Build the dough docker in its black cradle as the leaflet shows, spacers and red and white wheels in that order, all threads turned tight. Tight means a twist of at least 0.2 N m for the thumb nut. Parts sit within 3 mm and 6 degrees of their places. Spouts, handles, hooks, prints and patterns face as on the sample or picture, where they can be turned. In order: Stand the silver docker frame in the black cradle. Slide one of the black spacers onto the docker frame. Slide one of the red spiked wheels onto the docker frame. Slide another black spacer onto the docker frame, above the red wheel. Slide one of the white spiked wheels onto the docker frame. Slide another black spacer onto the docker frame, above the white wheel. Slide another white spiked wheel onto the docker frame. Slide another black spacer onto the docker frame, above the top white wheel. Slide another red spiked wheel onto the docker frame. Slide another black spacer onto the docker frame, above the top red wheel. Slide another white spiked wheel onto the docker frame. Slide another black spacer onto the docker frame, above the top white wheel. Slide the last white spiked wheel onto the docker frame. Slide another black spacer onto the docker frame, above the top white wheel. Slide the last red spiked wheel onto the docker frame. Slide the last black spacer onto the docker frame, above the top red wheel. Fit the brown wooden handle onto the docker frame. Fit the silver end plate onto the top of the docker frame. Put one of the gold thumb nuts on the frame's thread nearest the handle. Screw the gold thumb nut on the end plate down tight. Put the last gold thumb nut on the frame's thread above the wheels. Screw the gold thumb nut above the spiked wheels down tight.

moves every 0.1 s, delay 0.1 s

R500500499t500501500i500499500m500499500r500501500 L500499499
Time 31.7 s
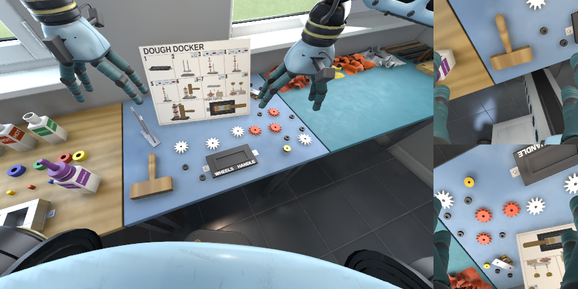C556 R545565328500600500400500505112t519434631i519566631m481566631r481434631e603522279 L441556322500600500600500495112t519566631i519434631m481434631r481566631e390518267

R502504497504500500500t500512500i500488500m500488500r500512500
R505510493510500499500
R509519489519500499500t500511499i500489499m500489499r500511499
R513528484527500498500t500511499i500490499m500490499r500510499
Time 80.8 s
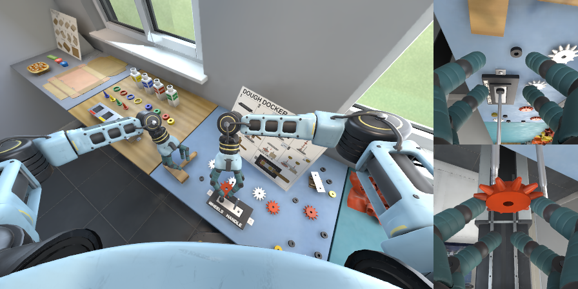C556 R506626290496576436600500494039t518474631i519530631m481512628r481488628e578566299 L461648326535591477554500584035t518525631i519474631m481475631r481525631e395574283

R497505500
R500507499
R501507499
R501505499
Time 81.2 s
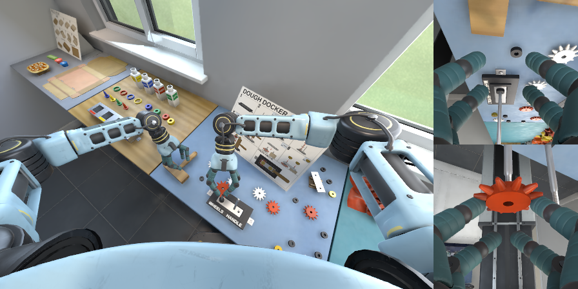C556 R505628290496576436600500493039t518474631i519530631m481512628r481488628e576567299 L461648326535591477554500584035t518525631i519474631m481475631r481525631e395574283

hold
hold
R501500498
hold
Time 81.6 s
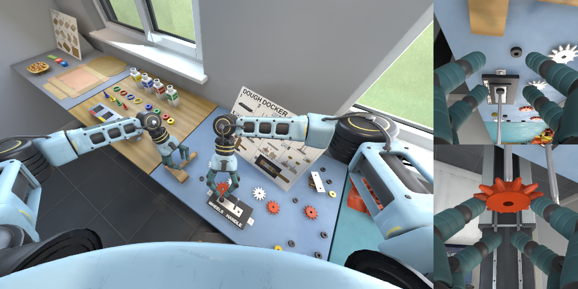C556 R505629290496577436600500493039t518474631i519530631m481512628r481488628e576567299 L461648326535591477554500584035t518525631i519474631m481475631r481525631e395574283

hold
hold
hold
R502499498
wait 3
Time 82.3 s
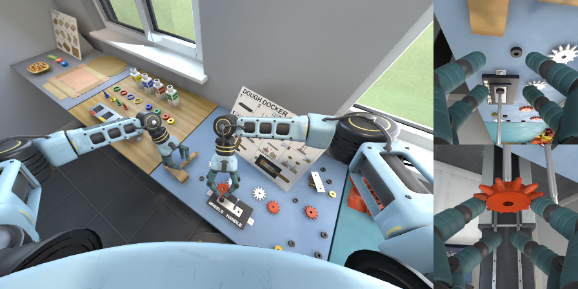C556 R505629290496577436600500493039t518474631i519530631m481512628r481488628e577567299 L461648326535591477554500584035t518525631i519474631m481475631r481525631e395574283

R501504499
R501509499
R501519499e494506500
R501529498
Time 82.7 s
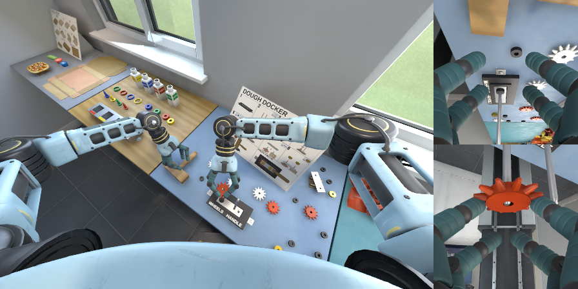C556 R505632290496576436600500493039t518474631i519530631m481512628r481488628e576569298 L461648326535591477554500584035t518525631i519474631m481475631r481525631e395574283

R501538498
R501545499t500509498i500485497m500498499r500502500
R501548499t500511497i500482495m500495498r500504498
R501549499t500512497i500480495m500493498r500506498
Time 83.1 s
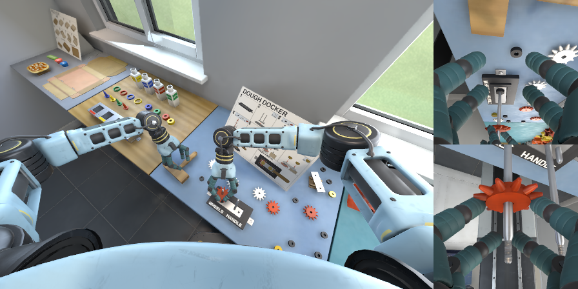C556 R505647290496576435600500494039t518474631i519530631m481511628r481489628e572575297 L461648326535591477554500584035t518525631i519474631m481475631r481525631e395574283

R501545498t500514496i500478494m500493497r500506497
R501540498i500477494m500494498r500506498
R500530498i500478494m500498499r500503499
R500520498t500512497i500481495m500501500r500501500
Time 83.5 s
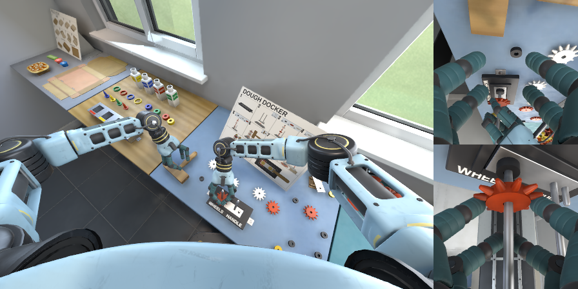C556 R505662290496576435600500493039t518475631i519530631m481506626r481493626e567583295 L461648326535591477554500584035t518525631i519474631m481475631r481525631e395574283

R500511498t500510498i500483496m500502501r500498501
R500505498i500484496m500503501r500497501
Rt500505499i500488497m500507502r500492502
R500499498t500498500i500497499m500517504r500483504
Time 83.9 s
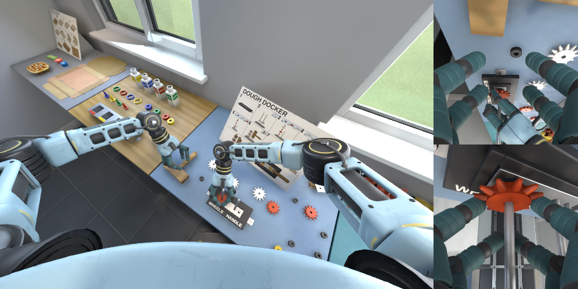C556 R505665290496577436600500493039t518475631i519530631m481510627r481490627e566584294 L461648326535591477554500584035t518525631i519474631m481475631r481525631e395574283

Rt500492501i500502500m500523504r500477504
Rt500491500i500504500m500519502
Rt500492500
Ri500503500r500495500
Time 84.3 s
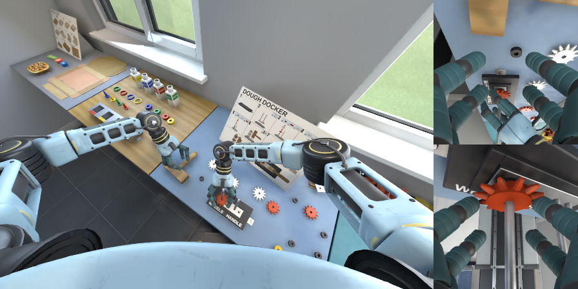C556 R505665290496577436600500493050t518466631i519533631m481531631r481469631e566584294 L461648326535591477554500584035t518525631i519474631m481475631r481525631e395574283

Rt500499500m500502500
Rt500501500i500502500
Ri500501500
Ri500499500
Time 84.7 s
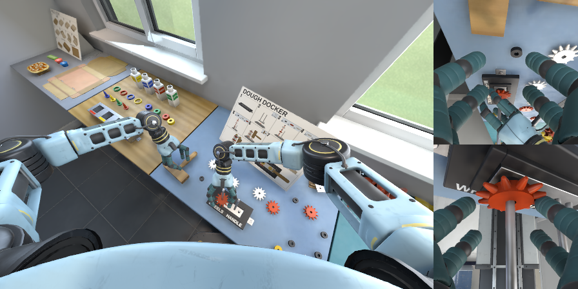C556 R505665290496577436600500493052t518466631i519534631m481533631r481467631e566584294 L461648326535591477554500584035t518525631i519474631m481475631r481525631e395574283

Ri500499500
hold
hold
hold
hold
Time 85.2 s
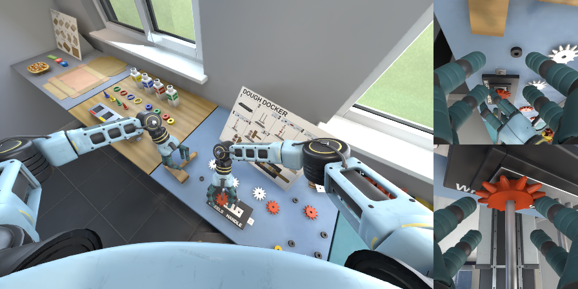C556 R505664290496577436600500493051t518466631i519534631m481533631r481467631e566584294 L461648326535591477554500584035t518525631i519474631m481475631r481525631e395574283

hold
R501495502 L494498496497491494500t500499500i500502500m500501500r500499500
R502488506 L489496492494480487500
R502479515 L488499482492467477500
R504474523t500497500i500503500m500504500r500496500 L494502472492456470500r500499500
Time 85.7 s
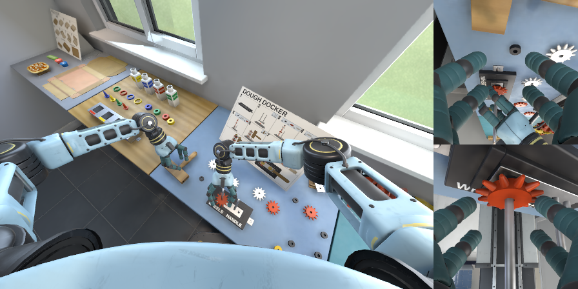C556 R505662292496577436600500493051t518466631i519534631m481533631r481467631e566582295 L459647325547586479542499591032t518525631i519476631m481475631r481525631e388574276

R515474528500503500500 L511510463495450469500
R526479527499506500500 L526516459498450473500
R529487517499507500500 L528515468500460484500
R525495506499506500500 L522512480500473493500
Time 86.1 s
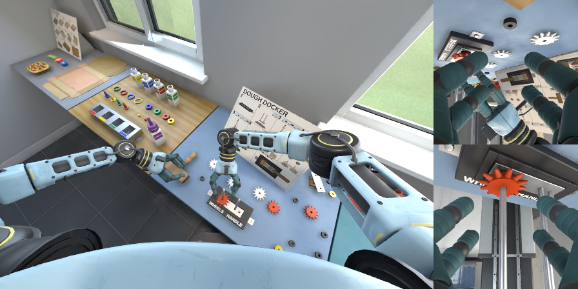C556 R511654302493576436599500489056t518463631i519536631m481536631r481464631e573578297 L465651314577563512486499599032t518524631i519476631m481476631r481524631e381573259

R520500498500504500500 L516508490500482498500
R517502496500504500500 L516506493500486499500e503498512
R516501495499504500500 L516505494500487499500e507490528
R517501494499504500500 L516503494500488498500e510485536
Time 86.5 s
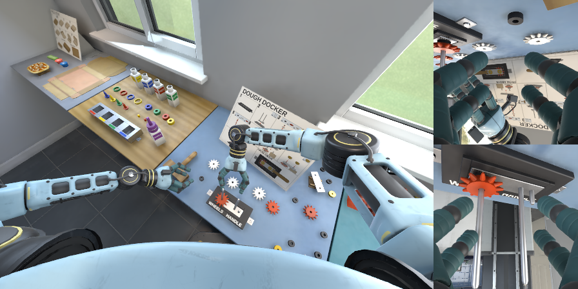C556 R517654302489576436599500483057t518463631i519536631m481537631r481463631e579577295 L471654311574560530463500593032t518524631i519476631m481476631r481524631e381572262

R517501494499503500500 L512505495500488500500e513485538
R518502494500503500500 L509506495500488501500
R521502491500504500500 L511509497499484503500
R537505477500506500500e539494484 L517515504495469506500e528519532
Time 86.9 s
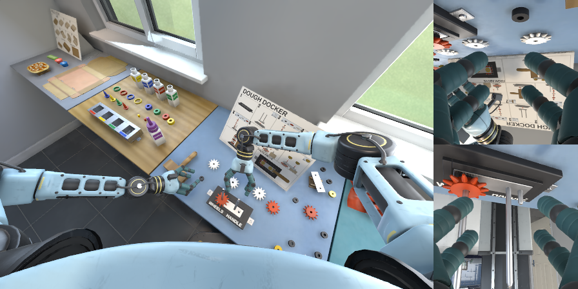C556 R523654300486576436598500479057t518463631i519536631m481537631r481463631e585577293 L475655310569559541449500586032t518524631i519476631m481476631r481524631e385569273

R553508461500507500500 L521522510491455510500e540539532
R563510447500506500500 L517524511488454512500e543543526
R564510440500505501500 L511520509488462510500
R561510435500504500500 L505511505492477506500
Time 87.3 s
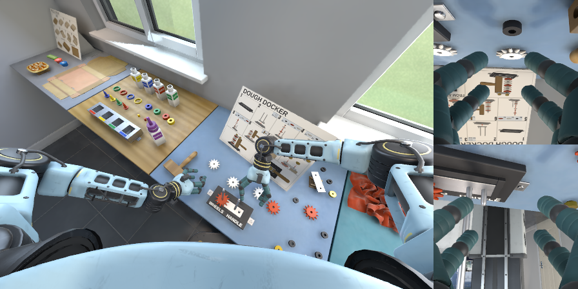C556 R540657287481576438596500471057t518463631i519536631m481537631r481463631e605573281 L480662314538570560415501553032t518524631i519476631m481476631r481524631e398581283

R558510434500503500500
R557509433500503499500
R557509433499503499500
R558510434499503499500
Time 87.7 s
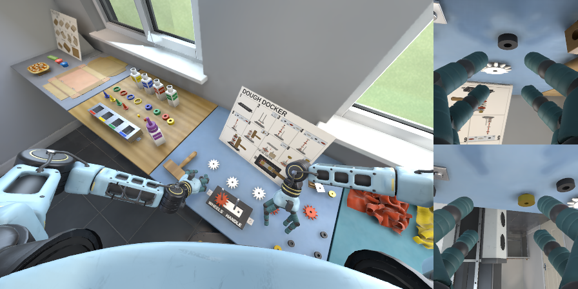C556 R561661265478577440594501467057t518463631i519536631m481537631r481463631e621568260 L480664316527574561408500540032t518524631i519476631m481476631r481524631e401583284

R556510436500503500500
R548508446
R536506458500502499500
R521503475
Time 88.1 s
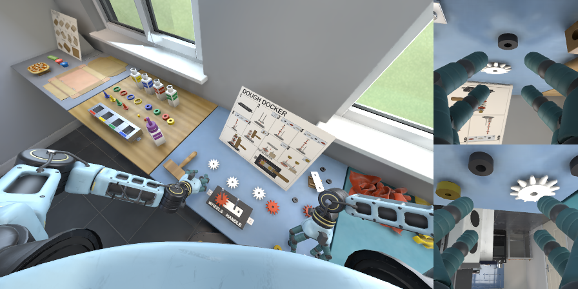C556 R580664246476577441593501463057t518463631i519536631m481537631r481463631e627562242 L480664316527574561409500540032t518524631i519476631m481476631r481524631e400583285

hold
hold
hold
R499500499
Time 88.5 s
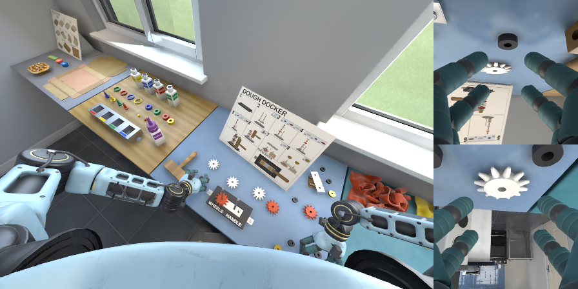C556 R584665241476577441593500462057t518463631i519536631m481537631r481463631e628561239 L480665316527574561409500540032t518524631i519476631m481476631r481524631e401583285

hold
hold
R498500500
hold
R498500500
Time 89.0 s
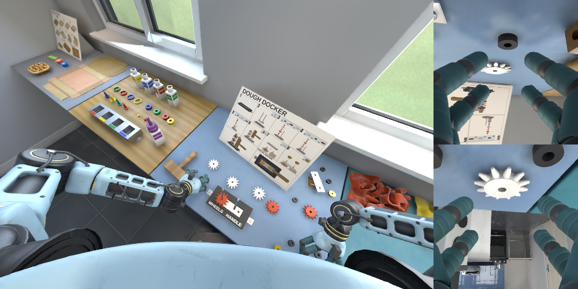C556 R584665241476577441593500463057t518463631i519536631m481537631r481463631e628562240 L480664316527574561409500540032t518524631i519476631m481476631r481524631e400583285

L499500499
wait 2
L499500500501500499500
L500502502505500498500
L500505504510500496500
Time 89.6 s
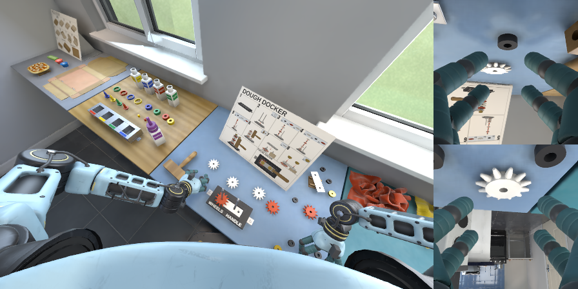C556 R583665241476577441593500463057t518463631i519536631m481537631r481463631e628562240 L480665316527574562409500540032t518524631i519476631m481476631r481524631e400584284

L501509507515500493500
L502512508518500491500
L502514507517500492500
L502513504513500494500
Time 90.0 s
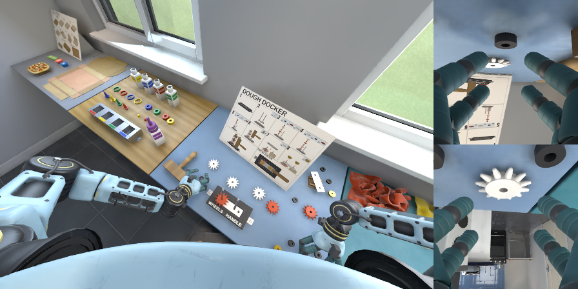C556 R583665241476577441593500463057t518463631i519536631m481537631r481463631e628562240 L481668319532559574408500540032t518524631i519476631m481476631r481524631e402591281

L501510502
L500507500t500494500i500505500m500505500r500495500
hold
Lt500494500i500505500m500505500r500495500
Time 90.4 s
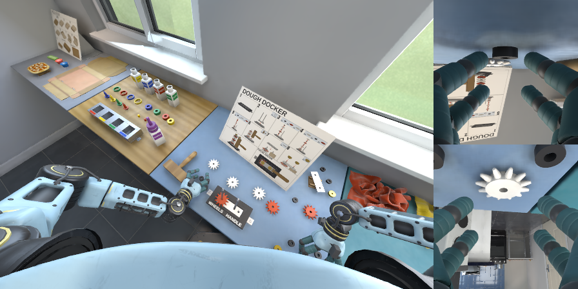C556 R583665242476577441593500463057t518463631i519536631m481537631r481463631e628562240 L482671321534552578408500540027t518521631i519478631m481478631r481522631e404594279

Lt500495500i500505500m500505500r500495500
Lt500497499i500503499m500504499r500497499
Lt500497499i500504499m500504499r500496499
Li500505499m500503499
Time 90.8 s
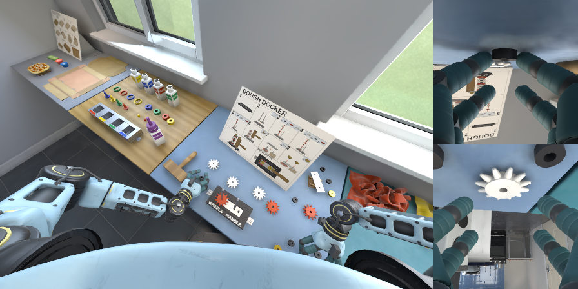C556 R583665242476577441593500463057t518463631i519536631m481537631r481463631e628562240 L482671321535552578408500540019t518516631i519481631m481483631r481517631e404594279

hold
hold
L499497500m500501500
L499493500
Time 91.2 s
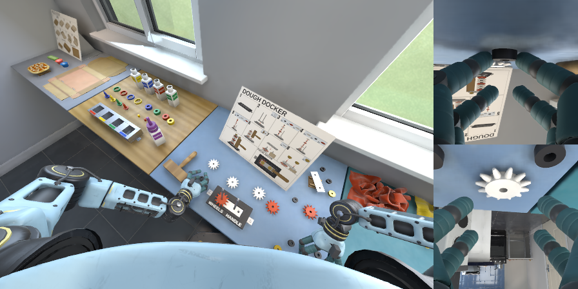C556 R583665242476577441593500463057t518463631i519536631m481537631r481463631e628562240 L481671321534552578408500540018t518516631i519482631m481485630r481515630e404594279

L503482498501504500500e494489505
L509470496501508500500e490482508
L519456493501516500500
L528445489500523500500
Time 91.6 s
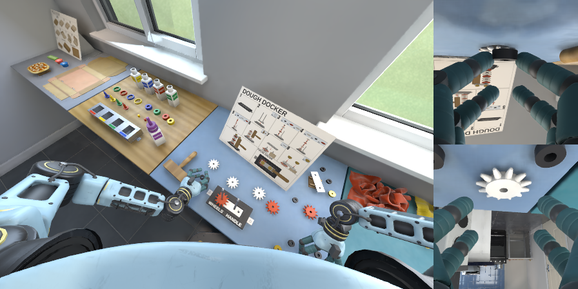C556 R583665241476577441593500463057t518463631i519536631m481537631r481463631e628562240 L485662319541552575412500548018t518516631i519482631m481486630r481515630e401588281

L535436483500531499500
L539433478500537499500e484453513
L535436473500545499500e487445513
L529442469501552500500
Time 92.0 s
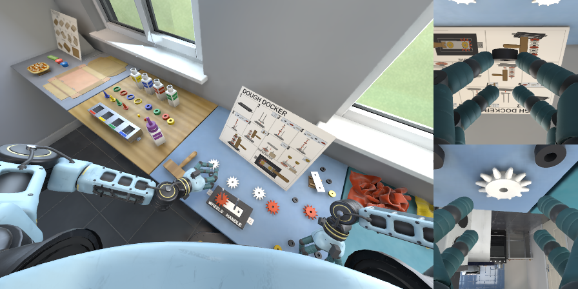C556 R583665241476577440593500463057t518463631i519536631m481537631r481463631e628562240 L498640312568552552439500580018t518516631i519482631m481486630r481515630e395572286

L521453464500560499500
L515465461500565499500
L509477464500559500500
L505486470500547500500
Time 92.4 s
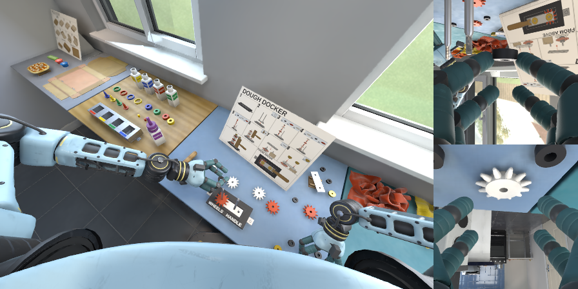C556 R583665241476577441593500463057t518463631i519536631m481537631r481463631e628562240 L506626299586551495506499600018t518516631i519482631m481486630r481515630e395556290

L503493481500529500500
hold
L499499496500505500500
hold
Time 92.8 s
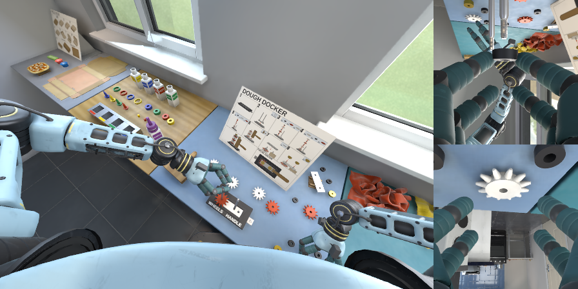C556 R583665241476577441593500463057t518463631i519536631m481537631r481463631e628562240 L506625293582551474531499595018t518516631i519482631m481486630r481515630e399555293

hold
L499501500
L498503500499500500500
L498505500
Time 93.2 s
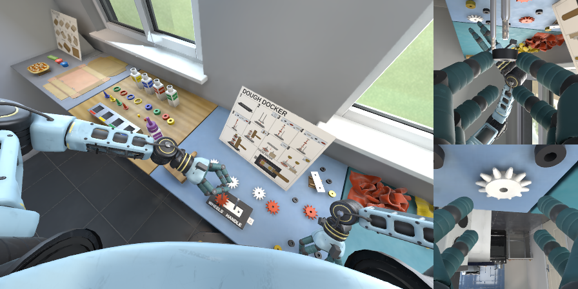C556 R583665241476577441593500463057t518463631i519536631m481537631r481463631e628562240 L506625294581551473532500595018t518516631i519482631m481486630r481515630e399555293

L498506499
L499507499
L499508499
hold
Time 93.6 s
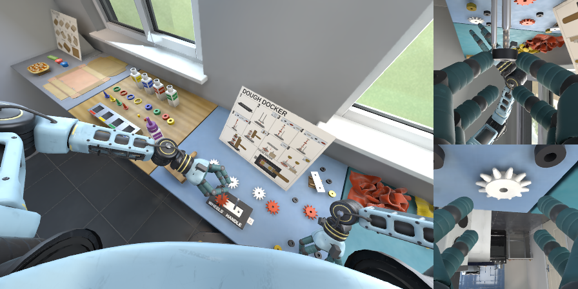C556 R583665241476577441593500463057t518463631i519536631m481537631r481463631e628562240 L506628294581551473532500595018t518516631i519482631m481486630r481515630e399557293

hold
hold
hold
R497502496i500501500 L499503499t500497499i500506498m500502499r500498499
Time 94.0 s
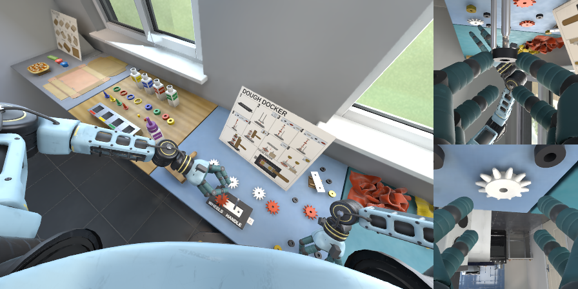C556 R583665241476577441593500463057t518463631i519536631m481537631r481463631e628562240 L506628294581551473532500595018t518516631i519482631m481486630r481515630e399558293

R495505492 L499508499
R494509489500499500500 L499518499
R494512488 L499528499r500499500
R495513491 L499537499
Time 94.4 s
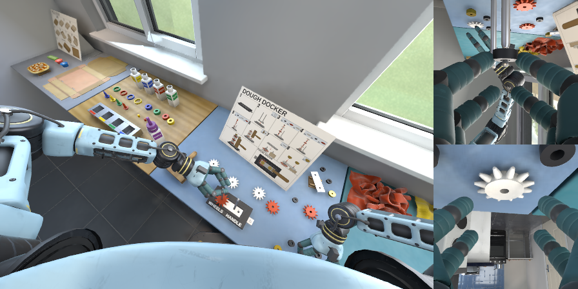C556 R582668238476577440593500463057t518463631i519537631m481537631r481463631e627563241 L506634294582551473532500595018t518516631i519482631m481487629r481513629e400562293

R496512493 L499543499
R497509496 L499546499
R498507498t500506500i500494500m500494500r500506500 L498547499
Rt500512500i500488500m500488500r500512500 L498543499
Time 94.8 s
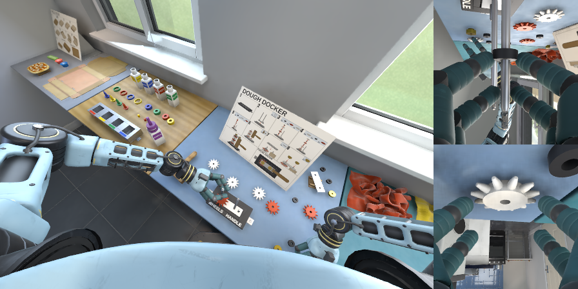C556 R581671237477577440593500463055t518464631i519536631m481536631r481464631e627565243 L506650294582551472532500595018t518516631i519482631m481487629r481513629e403574292

Rt500512500i500488500m500488500r500512500 L498538499
Rt500501500i500497500m500498500r500502500 L499528498501500501500t500496499i500506498m500501500r500499500
Rt500504499i500492499m500494499r500506499 L499518499
Rt500505499i500491499m500494499r500506499 L499509499
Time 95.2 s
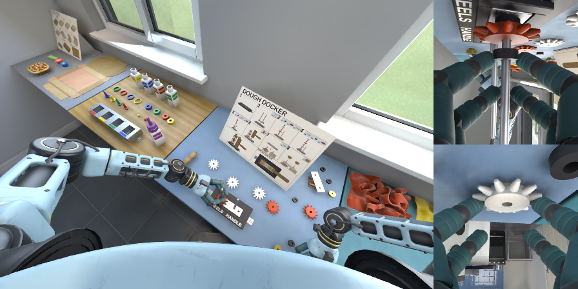C556 R581672237477577440593500463043t518472631i519531631m481527631r481473631e627565244 L506661294581551472532500595017t518517631i519483631m481488629r481512629e407582291

R499501499500500501500 L499504500t500497499i500504499
L499501499t500499500i500501500
Lt500501500i500499500m500498500r500502500
L499499499t500503500i500497500m500496500r500504500
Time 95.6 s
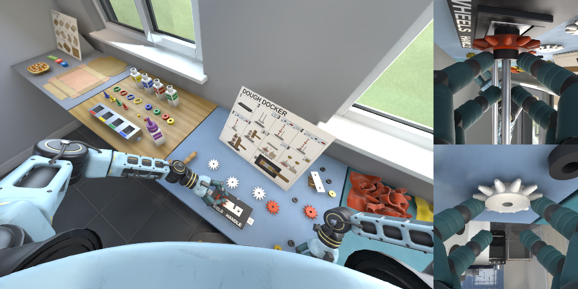C556 R581671237477577440593500463040t518474631i519530631m481521630r481479630e627565244 L506662294581551473532500595019t518518631i519482631m481488629r481512629e407582291

Rt500505499i500490498m500499499r500502499 Lt500505500i500495500m500494500r500506500
Lt500506500i500494500m500492501r500508501
Lt500504500i500496500m500492501r500507501
Lm500494501r500506501
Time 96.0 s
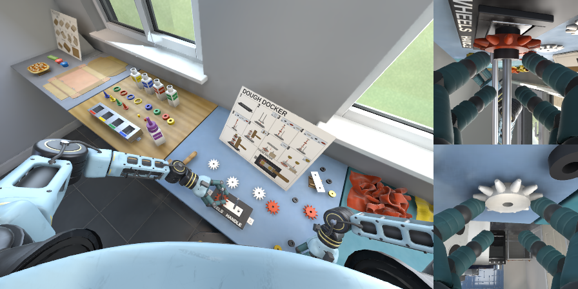C556 R581672237477577440593500463040t518474631i519530631m481520629r481480630e627565244 L506662294581552473532500595030t518524631i519477631m481480630r481520630e407582291

hold
Lm500498501
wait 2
Rt500508498i500485497m500494499r500506499
R499500499t500513496i500477494m500487496r500513495
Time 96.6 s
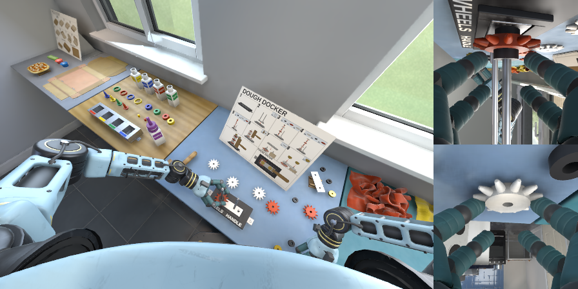C556 R581672237476577440593500463039t518474631i519530631m481519629r481481629e627565244 L506662294581552473532500595031t518524631i519476631m481477631r481523631e407582291

Rt500516495i500473492m500483494r500516494
hold
Rm500494498r500506498
Rm500498499r500502499
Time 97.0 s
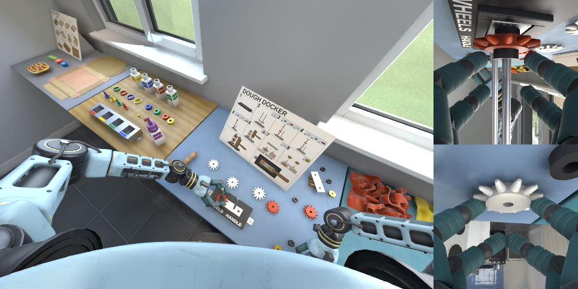C556 R581671237476577440593500463039t518475631i519530631m481507625r481493625e627565244 L506662294581552473532500595031t518524631i519476631m481477631r481523631e407582291

Ri500474493
L499499499
R499497499t501515496i500475493m500499500r500501500 L497495500
R498493500 L493489501
R495485503500499500500t500512497i500478494m500502501r500498501 L484480505
R489476507t500508498i500485497m500508503r500492503 L474473509t500502500i500498500m500498500r500503501
R477466516500497500500t500506499i500488498m500510503r500490503 L462472518501502504500
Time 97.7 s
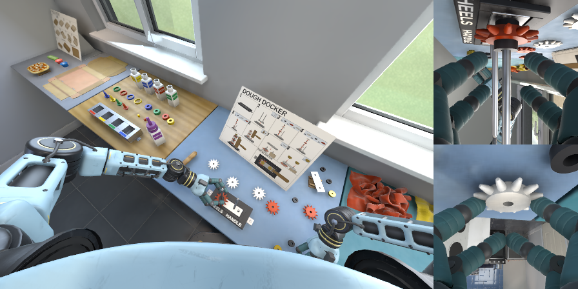C556 R580668237476577440593500464039t519474631i519530631m481508626r481492626e627563242 L502657295581552473532500595031t518524631i519476631m481477631r481523631e402577290

R465459524500495500500t500507499i500487498m500507503r500493503 L452474527503505510500r500502500
R454454533500493500500t500509498i500483496m500500499r500501500 L445481539507508517500
R447453538500492500500t500512497i500481495m500494498r500506498 L441487548510511523500e496458507
R444452541500492500500t500514496i500478494m500492497r500508497 L439492555513513528500e500469506
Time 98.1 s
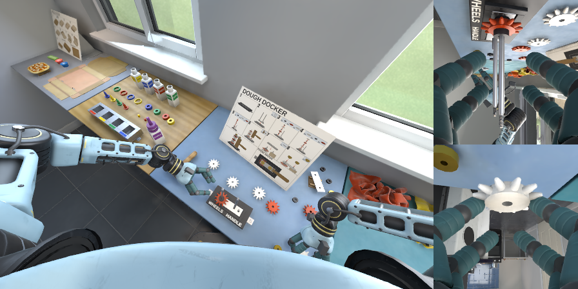C556 R568654247480577439595500469039t519474631i519529631m481515628r481486629e627564248 L486649305572563471537499593035t518526631i519474631m481475631r481525631e397562291

R442452542500492501500t500515496i500476493m500492497r500508497 L440495556514514530500e505477507
R441452542499492501500t500517495i500474492m500493497r500507497 L448496549514512526500e505485506
R440453542499492501500t500515496i500475493m500497499r500503499 L459497538512509521500e505490505
R439457544499492500500t500514496i500478493m500501500r500499500 L475498522508506513500e504494504
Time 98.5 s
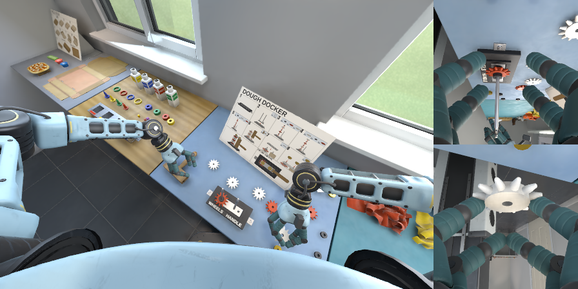C556 R548638261487577437598500479039t519474631i519529631m481507625r481493626e618566269 L465648322544586474551500586035t518526631i519474631m481475631r481525631e397556292

R437462546500493500500t500512497i500480495m500503501r500497501 L488498511
R436472548500493501500t500511497i500482495m500504501r500496501
R436482548500494501500 L499500500500500501500
R444491542500495501500t500512497i500481495m500501501r500499501
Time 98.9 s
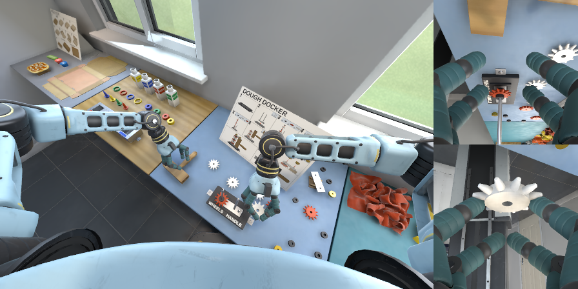C556 R527626277493577436599499489039t519474631i519529631m481510626r481491627e598566289 L461648327536591477554500584035t518526631i519474631m481475631r481525631e398555292

R456497533500496501500t500514496i500477493m500496499r500503499
R474500519t500516495i500474492m500494498r500506497
R488500508i500475492
Rt500515496i500476493m500499499r500502499
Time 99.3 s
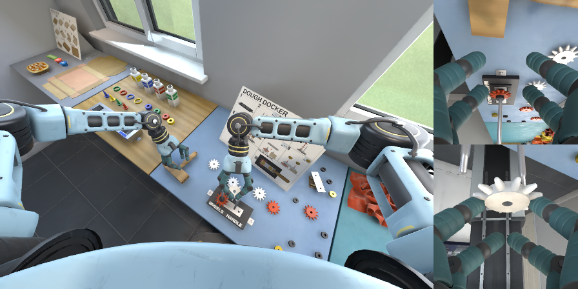C556 R513624288496576435600500494039t519474631i519529631m481507626r481493626e585568296 L461648326535591477554500584035t518526631i519474631m481475631r481525631e399555292

Rt500510498i500484496m500506502r500494503
Rt500506499i500489498m500511504r500489504
Ri500490498
Ri500489498
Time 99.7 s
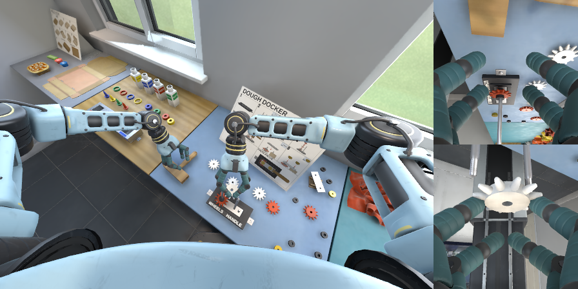C556 R512624288496576436600500493039t519474631i519529631m481514628r481487628e585568296 L461648327535591477554500584035t518526631i519474631m481475631r481525631e398555292

R501500499t500508498i500487497m500501500r500499500 L501499499
R502500499m500498499r500502499 L502499499
hold
hold
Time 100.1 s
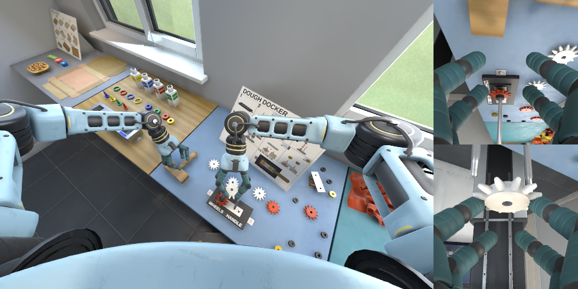C556 R513625288495576436600500493039t519474631i519529631m481516629r481484628e585568296 L461648327535591477554500584035t518526631i519474631m481475631r481525631e399555292

hold
R497500500
R493501502
R487502504
